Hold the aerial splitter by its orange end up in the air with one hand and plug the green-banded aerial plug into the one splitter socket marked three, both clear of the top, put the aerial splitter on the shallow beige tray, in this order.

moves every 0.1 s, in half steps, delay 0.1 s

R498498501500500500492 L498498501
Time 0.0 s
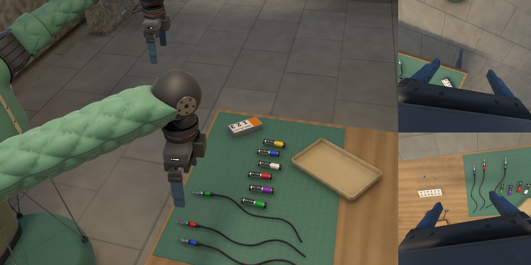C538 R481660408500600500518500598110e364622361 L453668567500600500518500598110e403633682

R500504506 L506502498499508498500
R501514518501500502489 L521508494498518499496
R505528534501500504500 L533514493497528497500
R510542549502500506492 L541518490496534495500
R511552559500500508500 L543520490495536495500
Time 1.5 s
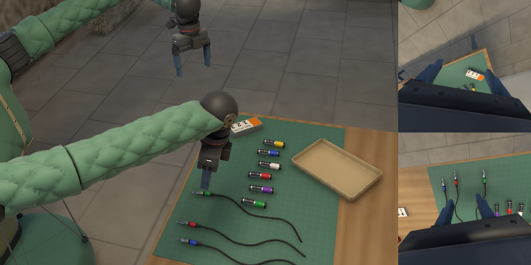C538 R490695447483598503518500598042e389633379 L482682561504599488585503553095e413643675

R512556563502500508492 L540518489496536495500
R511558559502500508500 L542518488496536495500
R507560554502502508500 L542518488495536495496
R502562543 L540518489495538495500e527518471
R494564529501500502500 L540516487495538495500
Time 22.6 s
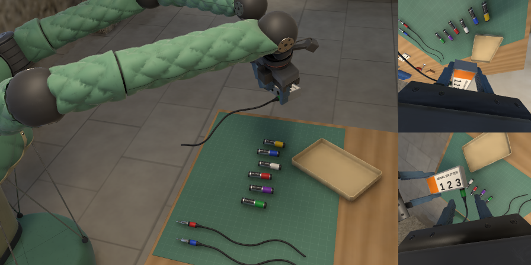C538 R536654478510594533550524417045e407611424 L537663504524588459587499550047e440633621

R469470411500500500529 L553502487502492501500e521514428
R469476405 L584508482502486501500e525516397
R469476407500500500519 L600510480502482499500e529522373
R468478409 L605518483502480499500e529532353
R471478419e493512475 L599534484504478499500e524542343
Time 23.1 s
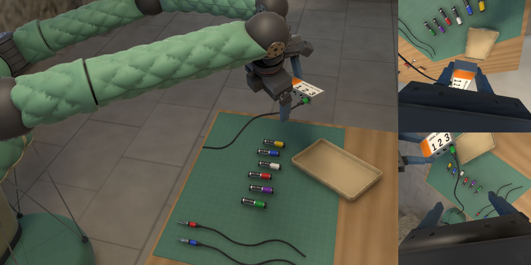C538 R528646455510594533550524417110e398607409 L553665501526589462582500557047e444634605

R476480438e501512487 L584558487504478501500e517554348
R484488465e511516501 L560578493504478501500e512562374
Re520520511 L540598501502478501500e511568406
R496496501 L522606504502478501500
R497496505500500500500 L508610506502480501500
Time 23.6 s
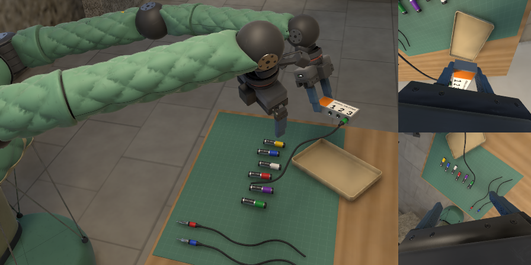C538 R523643441510594533550524417110e392606401 L574682498530591471570500572047e447644579

L499608504502482499500
L495608504502482499500e509566466
R496496501 L495608504502484501500e505566459
L497594503502488501500e503566453
L495580505501490502500e504562455
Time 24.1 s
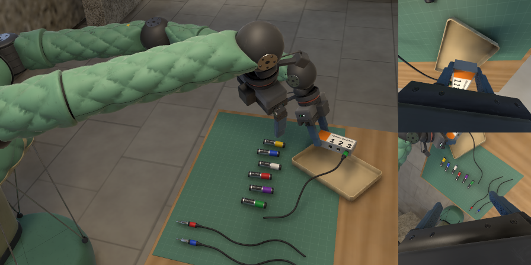C538 R523643441510594533550524417110e392606401 L575712498533592479557499582047e449656579

R497498503 L495564505
L497542503
L494526502
R497496503 L494518502500500500521
hold
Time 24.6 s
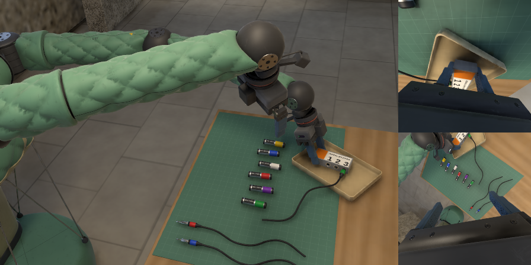C538 R523642441510594533550524417110e392606400 L575728498533592480553499585047e450664579

L497500503
hold
L496490501
L496470501
L495442504
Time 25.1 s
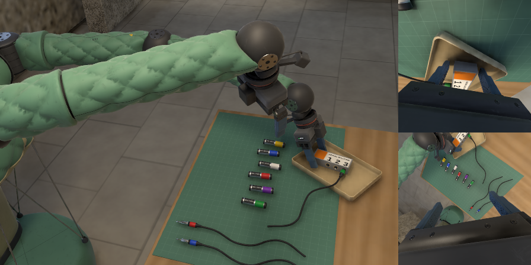C538 R523642441510594533550524417110e392606401 L575729498533592480553499585068e450665578

L487418506e495476481
R497494503500500500500 L474404505499500498522e499462496
R497496503 L462398505e496456514
L456410506500500500540
L460430505501500502527
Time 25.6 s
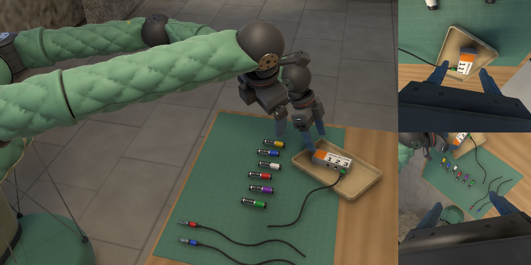C538 R523642441510594533550524417110e392606401 L571709499534592480553498585083e449652585

L472456504
L487478504
hold
hold
hold
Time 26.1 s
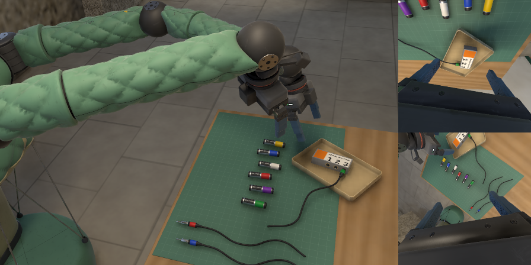C538 R524643441510594533550524417110e393606401 L565699499533592481553499585110e448646591

hold
hold
R497496503 L497496503
R497496503 L497496505
hold
R497496503
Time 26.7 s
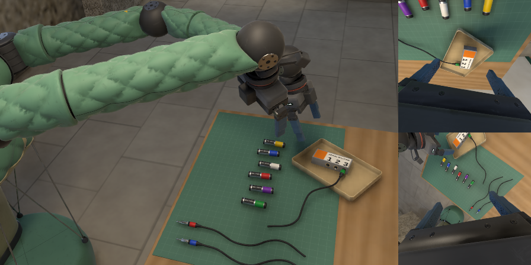C538 R523642442510594533550524417110e392606401 L565699499533592481553499585110e448646591

hold
R497496503
hold
hold
hold
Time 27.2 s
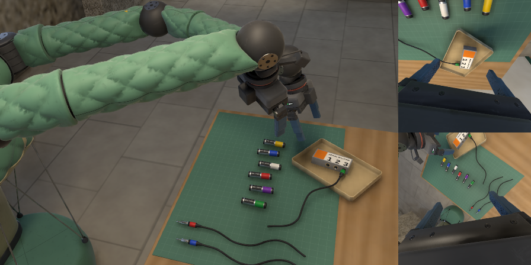C538 R523642442510594533550524417110e392606401 L565699500533592481553499585110e448646591

hold
hold
hold
hold
hold
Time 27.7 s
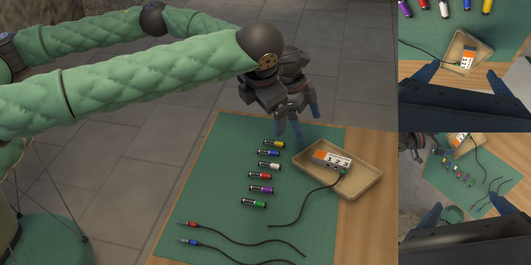C538 R523642442510594533550524417110e392606401 L565699500533592481553499585110e448646591

done
